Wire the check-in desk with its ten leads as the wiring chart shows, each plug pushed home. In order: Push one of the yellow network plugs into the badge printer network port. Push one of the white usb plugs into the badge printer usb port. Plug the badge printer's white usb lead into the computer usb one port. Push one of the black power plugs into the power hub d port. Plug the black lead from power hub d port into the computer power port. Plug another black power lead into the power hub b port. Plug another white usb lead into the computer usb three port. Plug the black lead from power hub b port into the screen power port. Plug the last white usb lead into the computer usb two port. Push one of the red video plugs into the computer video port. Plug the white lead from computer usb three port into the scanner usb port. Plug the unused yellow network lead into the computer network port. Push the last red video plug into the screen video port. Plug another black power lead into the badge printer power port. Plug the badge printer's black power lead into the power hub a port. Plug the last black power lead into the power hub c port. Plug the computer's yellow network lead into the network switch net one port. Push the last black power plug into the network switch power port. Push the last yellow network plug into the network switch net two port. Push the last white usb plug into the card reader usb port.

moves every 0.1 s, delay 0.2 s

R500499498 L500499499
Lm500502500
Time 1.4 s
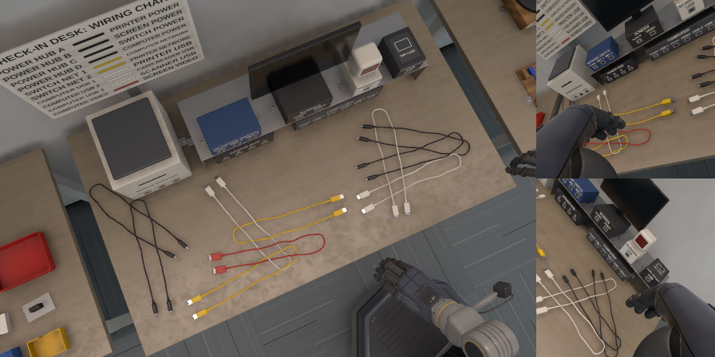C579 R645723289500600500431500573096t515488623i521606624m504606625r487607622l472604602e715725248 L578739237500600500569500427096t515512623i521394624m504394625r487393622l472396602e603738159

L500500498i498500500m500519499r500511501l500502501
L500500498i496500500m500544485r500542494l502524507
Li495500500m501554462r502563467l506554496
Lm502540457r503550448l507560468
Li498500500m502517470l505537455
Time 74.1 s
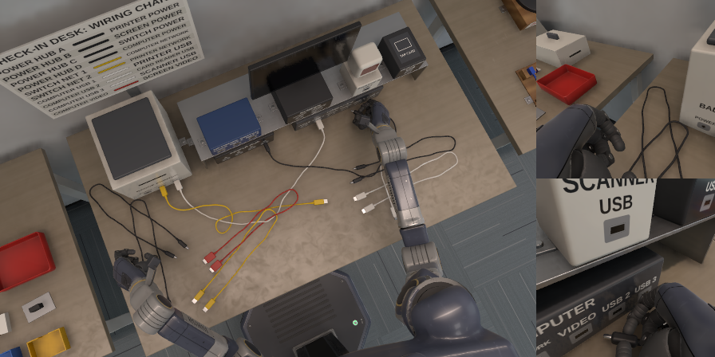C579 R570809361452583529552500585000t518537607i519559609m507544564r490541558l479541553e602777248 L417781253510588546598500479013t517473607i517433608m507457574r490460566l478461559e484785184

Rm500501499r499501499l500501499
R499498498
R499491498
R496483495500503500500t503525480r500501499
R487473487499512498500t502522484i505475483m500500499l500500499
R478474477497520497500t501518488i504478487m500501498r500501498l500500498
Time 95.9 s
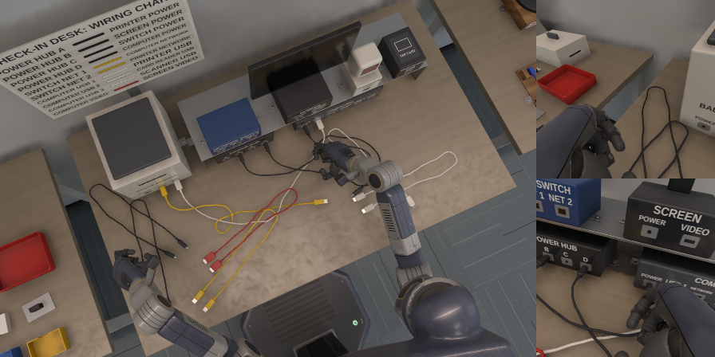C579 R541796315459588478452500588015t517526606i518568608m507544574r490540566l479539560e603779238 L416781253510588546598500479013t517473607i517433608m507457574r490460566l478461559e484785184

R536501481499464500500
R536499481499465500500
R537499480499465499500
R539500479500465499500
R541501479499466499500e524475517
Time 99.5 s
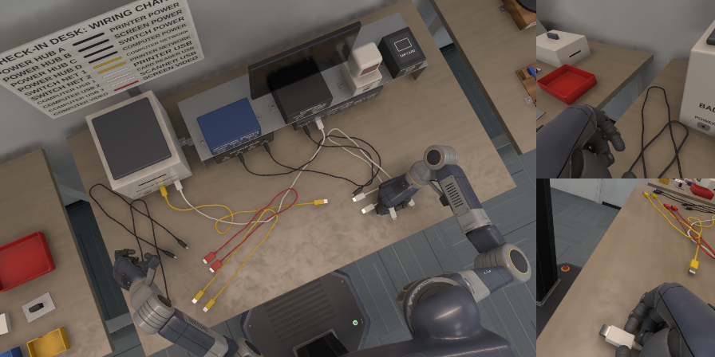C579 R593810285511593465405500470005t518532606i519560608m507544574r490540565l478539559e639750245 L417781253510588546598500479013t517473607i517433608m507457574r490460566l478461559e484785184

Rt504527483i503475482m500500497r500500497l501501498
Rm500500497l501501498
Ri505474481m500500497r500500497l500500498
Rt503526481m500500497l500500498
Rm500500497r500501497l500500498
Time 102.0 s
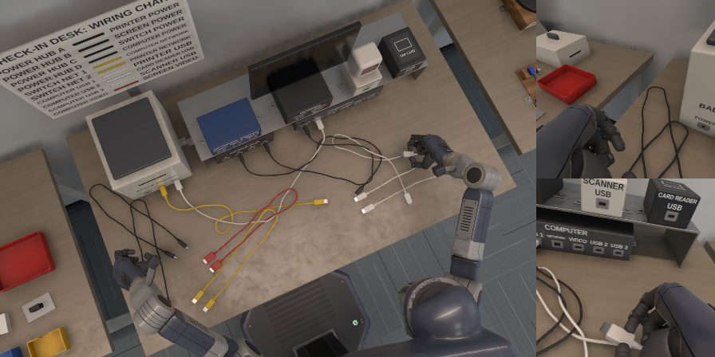C579 R604797328457590501502500600004t519534607i518561608m507545563r490543556l478542551e614776228 L417780253510588546598500479013t517473607i517433608m507457574r490460566l478461559e484784184

R485502521500535500500e460514508
R482503521500535500500
R479503522501535500500
R478504525501534500500
R477507529501531500500
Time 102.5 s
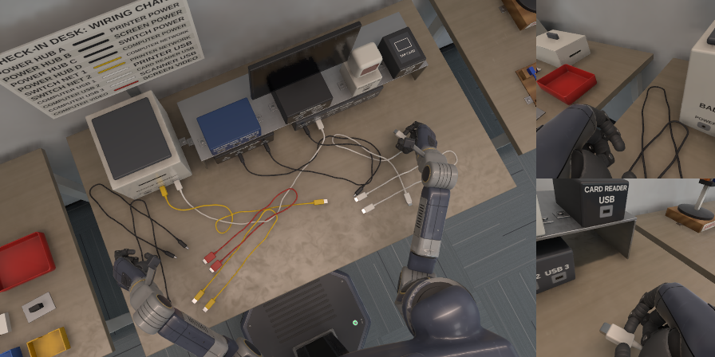C579 R598798342465589529565501576004t519534607i518561608m507545563r490543556l478542551e597782234 L417781253510588546598500479013t517473607i517433608m507457574r490460566l478461559e484785184

R476511535502526500500
R479512535502518500500
R486510525501509500500e501487532
R493506513
hold
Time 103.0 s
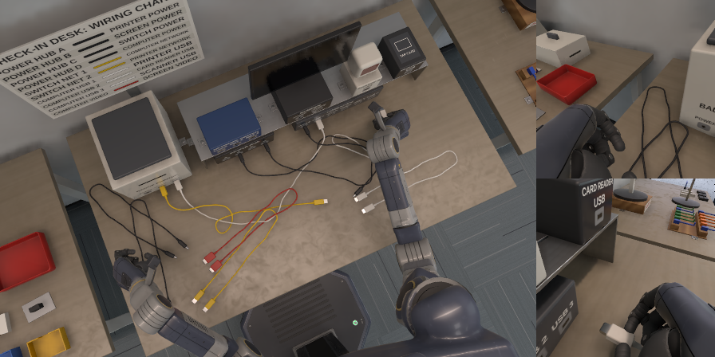C579 R587804360482588543592500539004t519534607i518561608m507545563r490543556l478542551e598776255 L416781253510588546598500479013t517473607i517433608m507457574r490460566l478461559e484785184

hold
R500499499
hold
R499500501500498499500
R496500504498495498500
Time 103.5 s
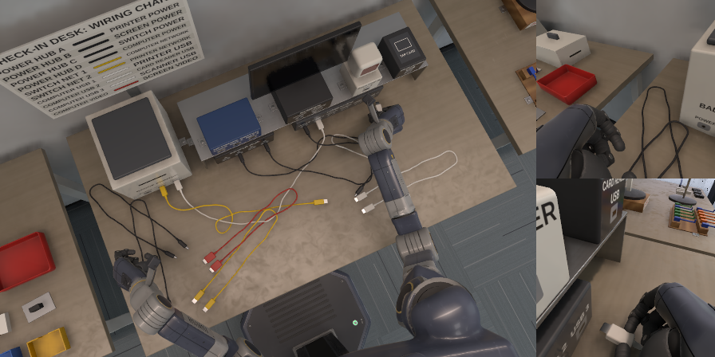C579 R586805362482588544592500538004t519534607i518561608m507545563r490543556l478542551e598775257 L417781253510588546598500479013t517473607i517433608m507457574r490460566l478461559e484785184

R495500507497493497500
R494500508498493497500
R496499506499495498500
R498499503
hold
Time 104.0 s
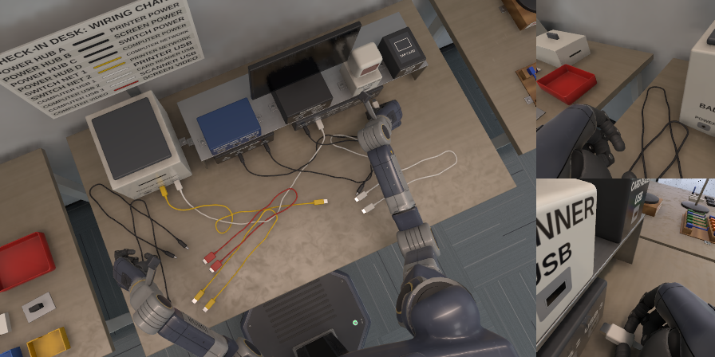C579 R583806365482590539588497547004t519534607i518561608m507545563r490543556l478542551e599773260 L417781253510588546598500479013t517473607i517433608m507457574r490460566l478461559e484785184

R500499499
hold
hold
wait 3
R500499499499500499500t501525482
R500499500
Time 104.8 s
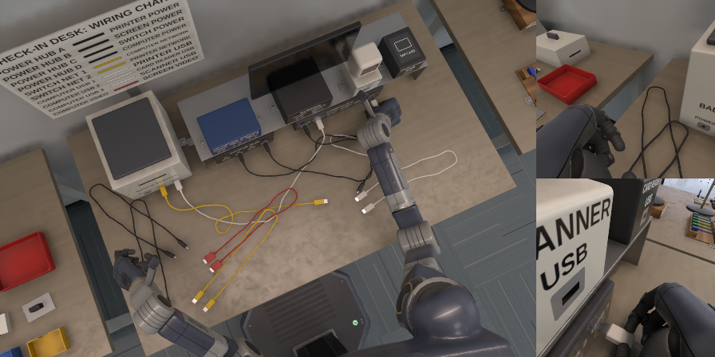C579 R583806366482591538588497548004t519534607i518561608m507545563r490543556l478542551e599773260 L417781253510588546598500479013t517473607i517433608m507457574r490460566l478461559e484785184

R499499502
R498499502
R499499502
R499499501
R499499501
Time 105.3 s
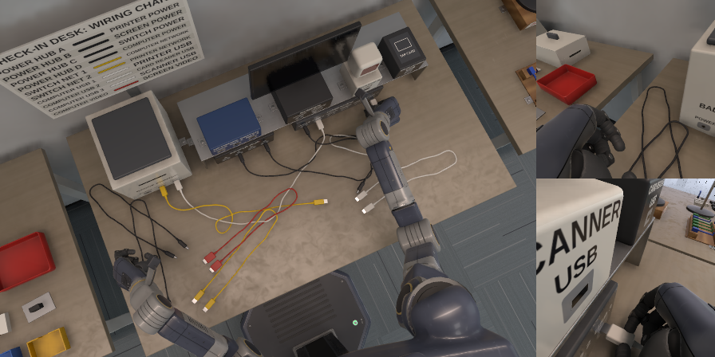C579 R583806366483591537588497548004t518534607i518561608m507545563r490543556l478542551e598772262 L417781253510588546598500479013t517473607i517433608m507457574r490460566l478461559e484785184

hold
hold
hold
R499498501
R498497501
R498497502
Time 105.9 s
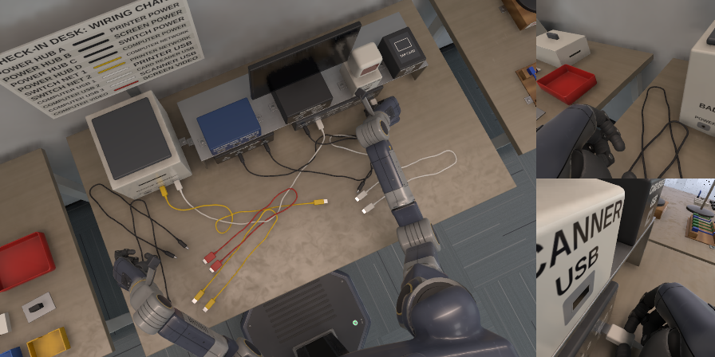C579 R583806367483591537588497548004t518534607i518561608m507545563r490543556l478542551e598772262 L417781253510588546598500479013t517473607i517433608m507457574r490460566l478461559e484785184

hold
R497498502
hold
hold
R497497502
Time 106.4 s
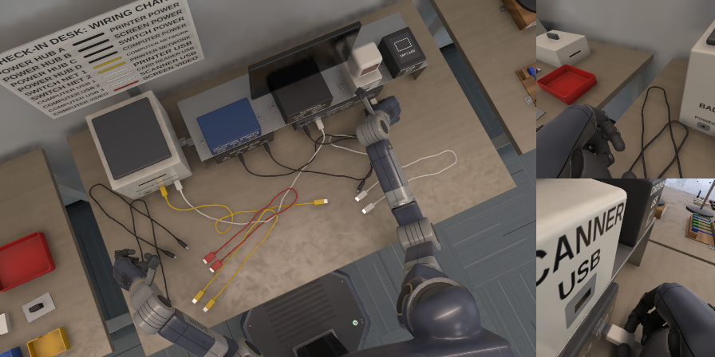C579 R583806367483591537588497548004t518534607i518561608m507545563r490543556l478542551e598772263 L417780253510588546598500479013t517473607i517433608m507457574r490460566l478461559e484785184

R496496504
R495496505
R494496506
hold
hold
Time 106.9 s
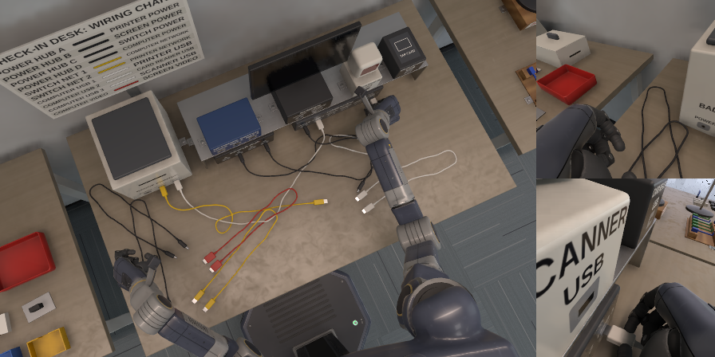C579 R583805368483591537588497547004t516534607i518561608m507545563r490543556l478542551e598771264 L417780253510588546598500479013t517473607i517433608m507457574r490460566l478461559e484785184

Rt505525482i506473478
hold
hold
R494497501
R494497500
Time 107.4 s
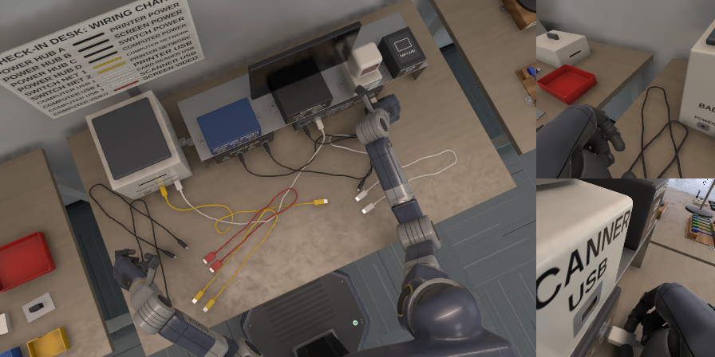C579 R583805368483591537588497547004t515534606i518561608m507545563r490543556l478542551e598771264 L417780253510588546598500479013t517473607i517433608m507457574r490460566l478461559e484785184

R493498502
R492498505
R491497506
hold
Rt507525482i506473480
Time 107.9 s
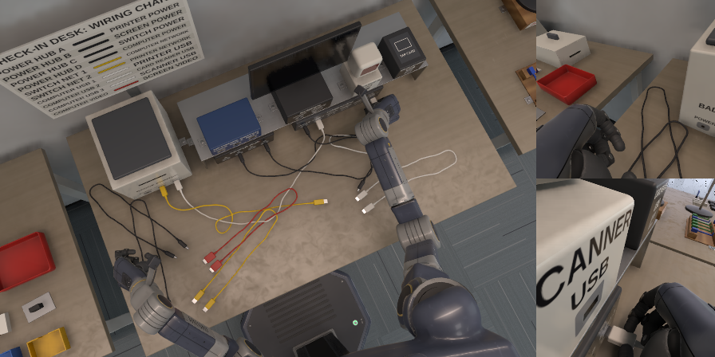C579 R582805368483591537588497547004t515535606i518561608m507545563r490543556l478542551e598771265 L417780253510588546598500479013t517473607i517433608m507457574r490460566l478461559e484785184

hold
hold
hold
R492497504
hold
